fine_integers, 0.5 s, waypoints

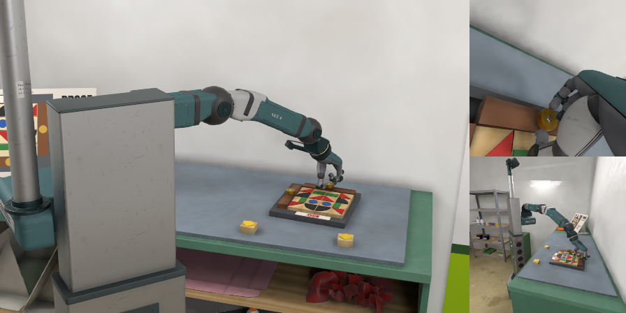R 175 -781 45, -5 -1 -100, 19 -98 0, 22, tips 16 22 107, 17 72 107, 6 44 74. Base. Camera -1351 439 821, 82 -47 -33, -50 -87 2
17486,-78148,4486,31177,3005,-728,2153,1627,2157,10664,1660,7242,10740,645,4378,7413,0,0,0

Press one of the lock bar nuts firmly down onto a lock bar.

17494,-78243,4190,31143,3107,-803,1522,1727,2557,10664,1760,6742,10740,646,4366,7478,5,0,5
